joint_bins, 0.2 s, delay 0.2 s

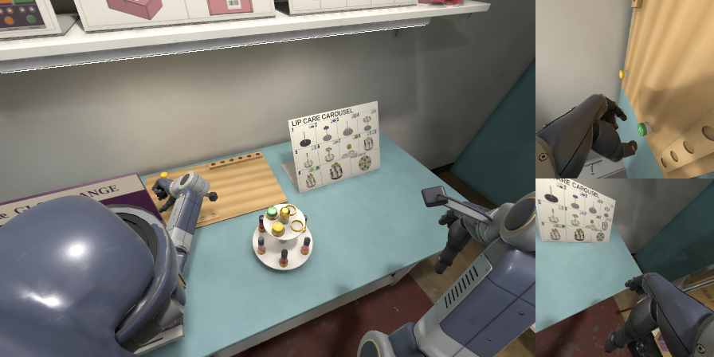R joints -32 44 20 113 -24 -115 -5, 479 -115 319, 0 0 -100, 100 0 0, 96, tips 15 -12 123, 21 106 124, 4 106 125, -13 107 122, -28 104 102. L joints 73 25 -43 74 -36 -71 14, 313 649 80, -58 41 -70, -59 -81 1, 26, tips 15 -18 124, 15 -76 126, 6 -43 74, -10 -40 66, -21 -39 59. Torso joints 685. Base. Head 34 45. Camera 101 47 728, 58 39 -71, 56 -83 0

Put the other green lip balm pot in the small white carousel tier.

128 128 128 128 128 128 128 255 128 128 128 128 128 128 128 128 128 128 128 128 128 128 128 123 136 132 111 128 123 140 70 128 128 128 128 128 128 128 128 128 128 128 128 128 128 128 128 128 128 128 128 128
